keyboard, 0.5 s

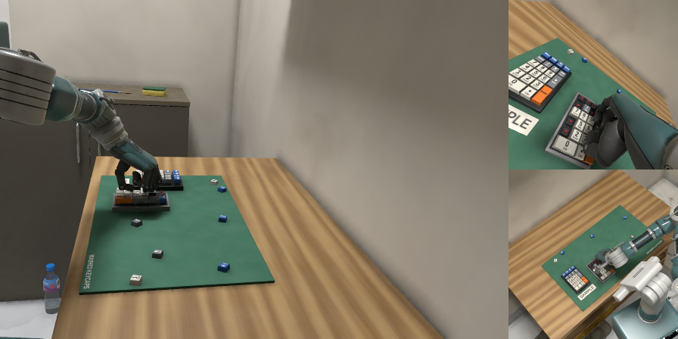R -239 423 1010, -6 100 0, 98 6 18, 8, tips 18 31 106, 18 63 108, 7 44 70, -10 41 61, -22 40 55. Base. Camera 463, 3 32 95, 100 -9 0

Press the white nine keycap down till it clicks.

> a2 f1 x1 middle 0 0 1 ring 0 0 3 little 1 -1 1
